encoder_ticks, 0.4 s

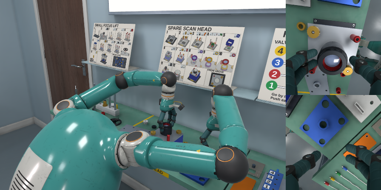R joints 133 120 -73 118 -65 107 -103, 369 -418 154, 1 0 -100, 71 -71 1, 48, tips 0 -33 145, 12 32 147, -12 32 146. L joints 148 18 -70 77 -69 100 -82, 389 -166 158, 0 0 -100, -100 -6 0, 62, tips 0 40 145, 12 -39 147, -12 -39 147. Torso joints 279. Base. Camera -390 -673 651, 72 61 -34, 65 -76 0
3563,3409,1218,3396,1305,3270,881,48,0,-33,145,12,32,147,-12,32,146,3729,2251,1254,2924,1260,3182,1114,62,0,40,145,12,-39,147,-12,-39,147,279,0,0,2048

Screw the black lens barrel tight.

3563,3409,1218,3396,1304,3270,881,48,0,-33,145,12,32,147,-12,31,146,3775,2266,1185,2923,1320,3130,1695,62,0,40,146,12,-39,147,-12,-39,147,278,0,0,2048
